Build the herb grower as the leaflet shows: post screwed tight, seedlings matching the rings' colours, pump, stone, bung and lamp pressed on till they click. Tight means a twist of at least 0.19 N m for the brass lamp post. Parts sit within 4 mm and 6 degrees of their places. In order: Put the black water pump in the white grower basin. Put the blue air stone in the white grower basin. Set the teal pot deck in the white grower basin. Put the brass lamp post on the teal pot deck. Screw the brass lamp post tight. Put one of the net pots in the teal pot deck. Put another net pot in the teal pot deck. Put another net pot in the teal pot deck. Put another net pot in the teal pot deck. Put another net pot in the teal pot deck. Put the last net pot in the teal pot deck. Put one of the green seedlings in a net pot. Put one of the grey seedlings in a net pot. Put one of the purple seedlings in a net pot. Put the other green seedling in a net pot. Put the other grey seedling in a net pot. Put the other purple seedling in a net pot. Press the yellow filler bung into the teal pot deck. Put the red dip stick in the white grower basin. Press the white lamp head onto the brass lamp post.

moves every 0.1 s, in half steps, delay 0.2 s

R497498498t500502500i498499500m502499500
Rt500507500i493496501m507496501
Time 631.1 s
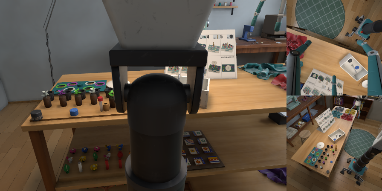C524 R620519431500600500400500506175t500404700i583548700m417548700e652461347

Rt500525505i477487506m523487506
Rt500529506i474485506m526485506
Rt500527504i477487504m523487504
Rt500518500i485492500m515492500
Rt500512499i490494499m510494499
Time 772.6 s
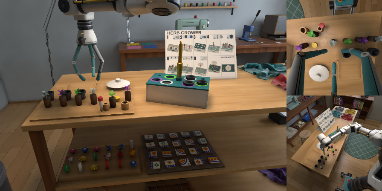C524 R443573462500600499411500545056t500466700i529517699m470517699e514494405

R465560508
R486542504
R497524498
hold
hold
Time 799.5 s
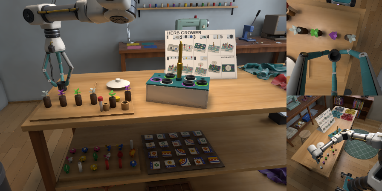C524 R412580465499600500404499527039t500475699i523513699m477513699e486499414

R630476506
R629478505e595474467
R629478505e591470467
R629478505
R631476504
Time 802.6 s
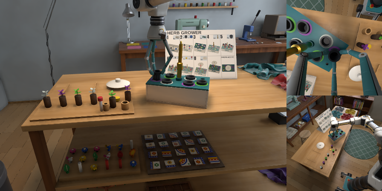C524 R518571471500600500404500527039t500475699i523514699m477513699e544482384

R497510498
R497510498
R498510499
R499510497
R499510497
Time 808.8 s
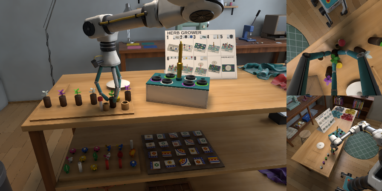C524 R470590442500600500449500586027t500481699i518510699m482510699e538497384

Rt500505499i493497498m506496498
hold
Rm506497498
hold
hold
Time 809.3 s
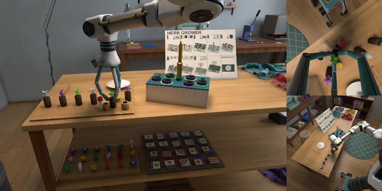C524 R470590442500600500449500586024t500482699i516510699m484509699e538497384

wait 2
R499494497
R499478497
R504460498
R523444497
R547440495
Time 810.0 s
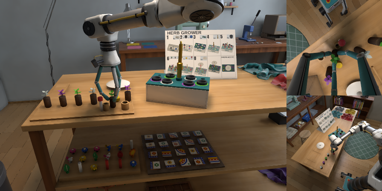C524 R470589442500600500449500586024t500483699i516509699m484509699e538496384

R581446496
R607456495i495496499
R624464493
R629466493
R630468492
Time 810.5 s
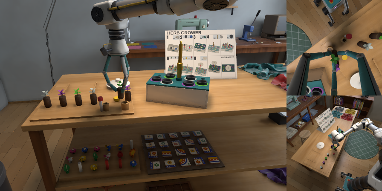C524 R482579442500600500449500586023t500483699i516509699m484509699e546488378

R629468493
R630468492
R629466493
R628466495
R627468499
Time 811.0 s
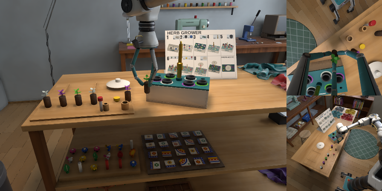C524 R509572441499600500449500586023t500483699i516509699m484509699e557477364

R627468508
R627468520499500497500
R624466530
R620466539
R615468545e491500527
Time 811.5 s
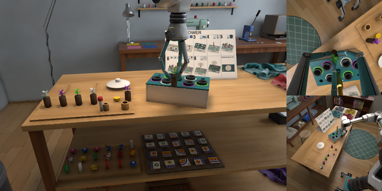C524 R537566442499600500449500586023t500483699i516509699m484509699e561470356

R606472552
R586486547
R561502538
R535520520
R516526509
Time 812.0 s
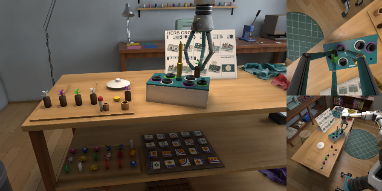C524 R561560452500600500449500586023t500483699i516509699m484509699e559470361

R503520499
R499510497i494498498m505498499
hold
hold
hold
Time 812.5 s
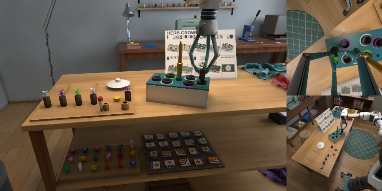C524 R566565455500600500449500586023t500483699i516509699m484509699e557473364

R497508498
R497522498
R498534496502500501500
R497536498
R498536496
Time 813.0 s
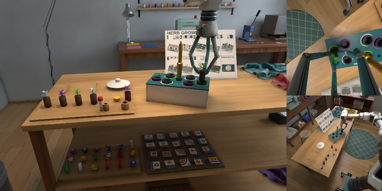C524 R566567455500600500449501586023t500483699i515509699m484509699e557473364

R497532498
R498522496
hold
R498500496i496496498
hold
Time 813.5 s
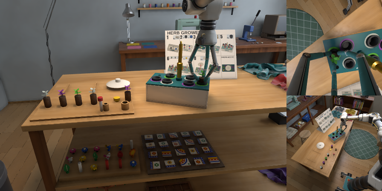C524 R566575455500600500449500586023t500483699i515509699m484509699e556476366

hold
hold
Rt500501499i498499499m503499499
Rt500500501i499500500m499500500
Rt500499500i501501500
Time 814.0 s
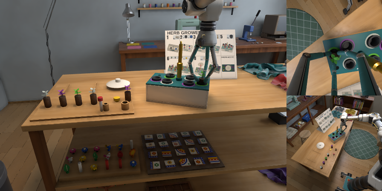C524 R566575455500600500449500586023t500483698i516509698m484509699e556476365

Rt500498500i501501500m498501500
Rt500497500i502501500m498501500
Rt500497500i503501500m497502500
Rt500490501i509505501m491506501
Rt500490501m490506501
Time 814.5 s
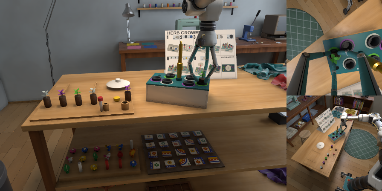C524 R566575455500600500449500586026t500481698i517510698m483509699e556476365

Rt500494501i505503501m490506501
Rm496502500
R497486498m501499500
R498468496500502500500
R497440498500504500500
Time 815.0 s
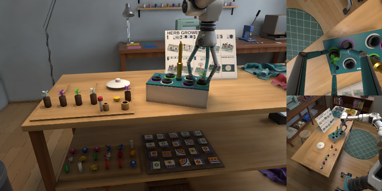C524 R566575455500600500449500586048t500471700i526514700m472516699e556476365

R496412495500508500500
R483404490500512500500
R462416478500514500500
R435448465500516500500
R409480454500516500500
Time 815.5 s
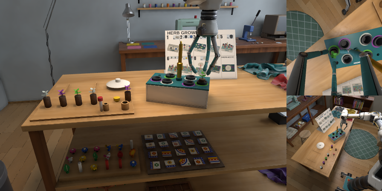C524 R566563455500600501453499588046t500471700i526514700m474515699e558472363

R388504449500516500500
R376516454499516502500
R369520464499516502500
R366520476499516502500
R365522487499514502500e487522530
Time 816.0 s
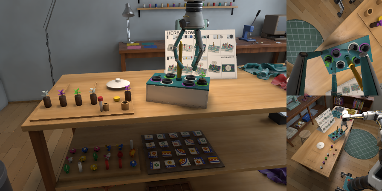C524 R547558446501600501463499593046t500471700i526514700m474515699e561468356

R365522498499514502500e480526546
R365522505499514502500
R365520510500516500500
R365520510500516500500
R366520513500516500500
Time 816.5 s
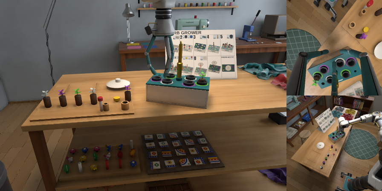C524 R519564444500600500474500597046t500471700i526514700m474515699e558473362

R366522513500514500500
R366522513500514500500
R365522510502514501500
R365520510502516501500
R365520510502516501500e433540565
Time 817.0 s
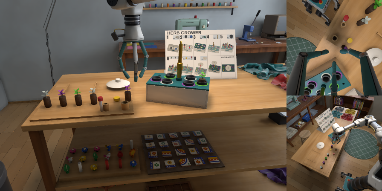C524 R491569447500600500485500599046t500471700i526514700m474515699e548483377

R366520513500516500500
R370520513500514500500
R377520510500514500500
R397516507502512501500
R422512503502510501500
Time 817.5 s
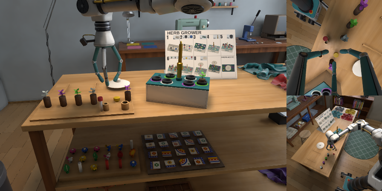C524 R463574450500600500496500600046t500471700i526514700m474515699e533493392

R452506503
R475502499
hold
hold
hold
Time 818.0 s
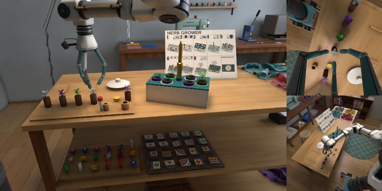C524 R447576452500600500503500600046t500471700i526514700m474515699e522498398

R499514497
R499530497
R498548496
R497552498500500500500
R497550498
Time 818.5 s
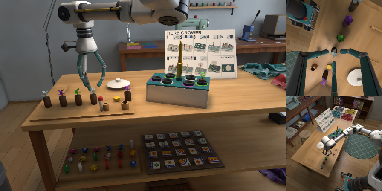C524 R447580451500600500503500600046t500471700i526514700m474515699e521499398

R497544498
R497526498
R498512496
hold
hold
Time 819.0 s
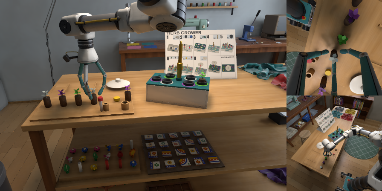C524 R447589451500600500503500600046t500471700i526514700m474515699e519504397

hold
R501500498t500504500i497499500m502499500
R503502499t500509500i492496500m507496500
Rt500507500i494497500m506497500
Rt500505498i494496498m507496498
Rt500503500i498499500m501499500
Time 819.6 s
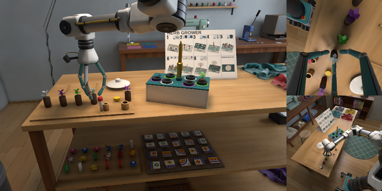C524 R447590451500600500503500600039t500475700i522513700m477513699e519504397

Rt500503500i497498500m503498500
Rm502499501
Rt500501500i499500500m500500501
Rt500505498i494497498m505497498
Rm506497497
Rt500506499i493495498m507496498
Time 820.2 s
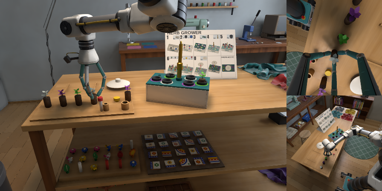C524 R447590451500600500503500600027t500481700i517510700m482510700e519504396

R499494497t500505499
R499478497
R504456500e513476505
R524434511
R550422522
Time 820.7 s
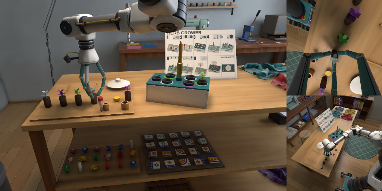C524 R447589451500600500503500600024t500483699i516509699m483510699e520504396

R580422537
R601426545
R612430551
R615432553
R613432552e540448486
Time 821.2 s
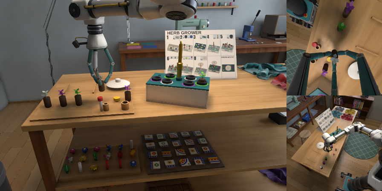C524 R459575457500600500503500600023t500483699i516509699m484509699e527495396

R613434552
R613432552
R613432552
R613432552
R613432552
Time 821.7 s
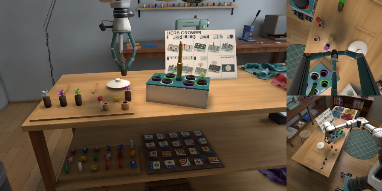C524 R483561469500600500503500600023t500483699i515509699m484509699e536485392

R613432552
R613432552
R613432549
R615432541e492464518
R619432525e499464509
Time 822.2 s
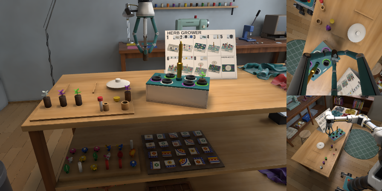C524 R508547480499600500503500600023t500483699i515509699m484509699e538478392

R623432504e511464497
R621436478e526468478
R619440458
R615458441
R607484435499500497500
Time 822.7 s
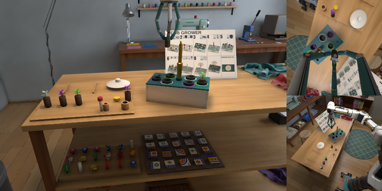C524 R534534485499600500503500600023t500483699i515509699m484509699e539470392

R587530442499500497500
R564570456
R536608474
R515626486
R502630492
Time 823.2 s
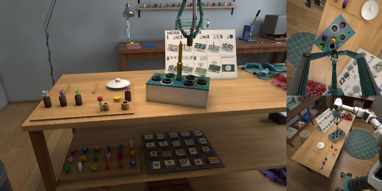C524 R556534474500600500503500600023t500483699i515509699m484509699e549469381

R499622495t500503499i494498498m506496497e487540506
R498596496e486530513
R498568496
R497536498i496498499m504498499
Rt500503500
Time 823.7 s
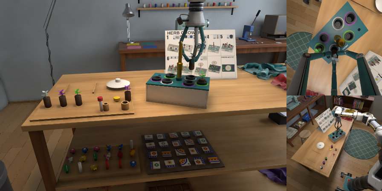C524 R558560472500600499503500600022t500483699i515509699m484509698e548477380

hold
hold
hold
hold
hold
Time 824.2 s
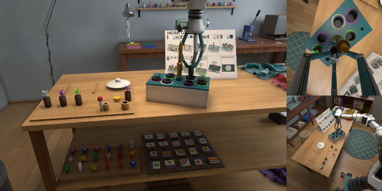C524 R558565473500600500503500600023t500483700i515509699m484509699e547478381

R498508496
R498522496
R498532496i497497499
R498536496
R498534496
R498532496
R498522496
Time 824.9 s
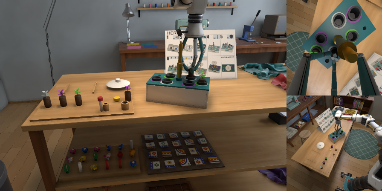C524 R558570472500600500503500600023t500483700i515509699m484509699e546480381

hold
hold
hold
Rt500501499i498499499m502499499
Rt500499500i500499500m500499500
Ri501500500m499500500
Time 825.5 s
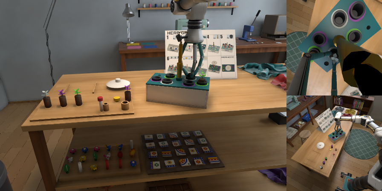C524 R558575472500600500503500600023t500483699i516509699m484509699e545482382

Rt500498500i502501500m499501500
Rt500498500i502501500m498502500
Rt500497500i503502500m498502500
Rt500489500i509505500m493504500
Rt500487500i511506500m493504500
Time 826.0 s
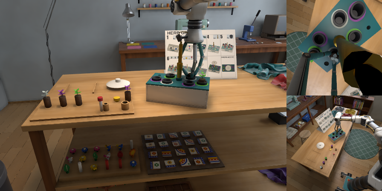C524 R558575472500600500503500600027t500481699i517509699m482510699e545482382

Rt500493500i510506501m496503500
Ri504503501
R497486498i499500500
R497466498t500501500i497498500
R497434498m499500500
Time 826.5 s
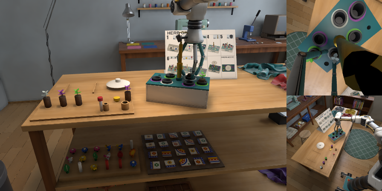C524 R558575472500600500503500600049t500470699i529516699m475515699e545482382

R498400496500498500500
R498376496500496500500
R498360496
R495356497499496502500e507452504
R495354497499496502500
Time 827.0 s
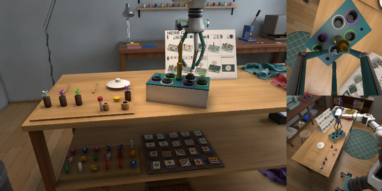C524 R558561472501600500502500600046t500470699i526515699m474515699e548478380

R479362492500496500500
R451378488500496500500
R419408481500496500500
R389444476500494500500
R373486473
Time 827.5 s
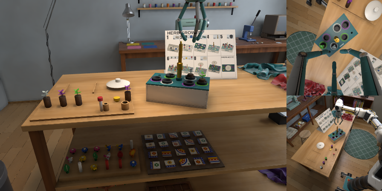C524 R555532472500600500499500600046t500470699i526514699m474515699e550468379

R368522472499496502500
R375554472497496501500e498516499
R386578474499496502500
R394592476499496502500
R398600476499496502500
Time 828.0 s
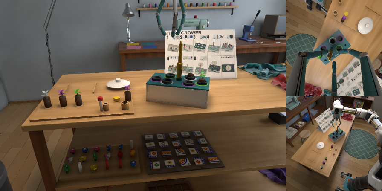C524 R531530467500600500496500600046t500470699i526514699m474515699e551469377

R400600477499496502500
R400602477500496500500
R400600477502496501500
R400600477502496501500
R402596478502496501500
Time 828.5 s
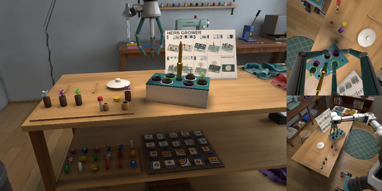C524 R509551463500600500493500600046t500470699i526514699m474515699e549476380

R406592478500496500500
R419580481500496500500e469540521
R439560486e478528515
R462536490
R482516494
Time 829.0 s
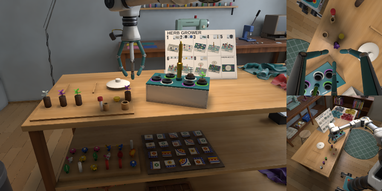C524 R489571458501600500490500599046t500470699i526514699m474515699e542486385

hold
hold
hold
R498512496
R498530496
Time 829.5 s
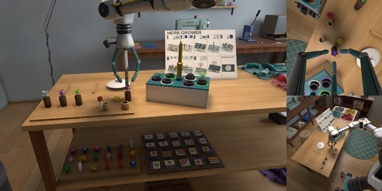C524 R485577457500600500489500599046t500470699i526514699m474515699e540488386

R498548496
R499552497
R498550496
R498542496
R497528498
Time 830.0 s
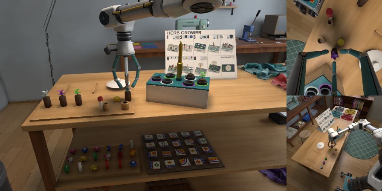C524 R485584457500600500489500599046t500470699i526514699m474515699e539491386

hold
hold
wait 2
R501500498t500505500i495497500m504498500
R503502499t500511500i490495500m509495500
Rt500511500i491495500m509495500
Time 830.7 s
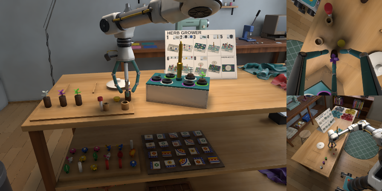C524 R484589457500600500489500599046t500470699i526514699m474515699e538494386

Rt500504500i496498500m503498500
Rt500502500i498499500m503498500
Rt500504499i495497498m504498499
hold
Rt500504499i494496498m504498499
